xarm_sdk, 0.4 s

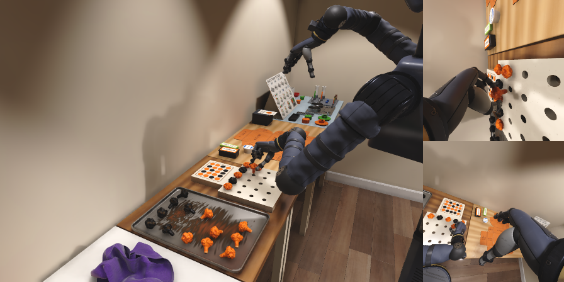R 440 34 476, 0 0 -100, 100 0 0, 96, tips 15 -12 123, 21 106 124, 4 106 125, -13 107 122, -28 104 102. L 533 138 79, 19 64 -74, -95 30 1, 20, tips 15 -22 124, 16 -70 125, 7 -45 62, -10 -43 56, -22 -42 51. Base. Camera -187 1017 673, 69 -60 -40, -66 -75 1
right.set_servo_cartesian([440.2, 33.7, 476.0, -180.0, 0.0, 90.0])
right.set_gripper_position(850)
right.move_thumb(14.9, -12.0, 123.1)
right.move_index(21.1, 105.6, 124.2)
right.move_middle(3.9, 106.3, 125.3)
right.move_ring(-12.5, 106.7, 121.6)
right.move_little(-28.1, 104.4, 102.2)
left.set_servo_cartesian([532.7, 138.1, 78.5, 179.2, 42.2, -108.0])
left.set_gripper_position(180)
left.move_thumb(15.2, -22.2, 124.4)
left.move_index(15.5, -70.2, 125.1)
left.move_middle(6.6, -45.0, 62.5)
left.move_ring(-10.4, -42.9, 55.6)
left.move_little(-22.0, -41.6, 51.0)
base.move(0.0, 0.0, 0.0)

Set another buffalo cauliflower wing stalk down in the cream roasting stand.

right.set_servo_cartesian([439.7, 34.3, 476.2, -180.0, 0.0, 90.0])
left.set_servo_cartesian([533.6, 135.4, 71.6, 179.6, 41.8, -107.6])
left.set_gripper_position(46)
left.move_thumb(16.0, -30.5, 123.1)
left.move_index(16.2, -63.0, 124.4)
left.move_middle(6.6, -45.0, 62.4)
left.move_ring(-10.6, -43.3, 55.3)
left.move_little(-21.3, -40.8, 51.2)
base.move(-0.2, 0.0, 0.0)
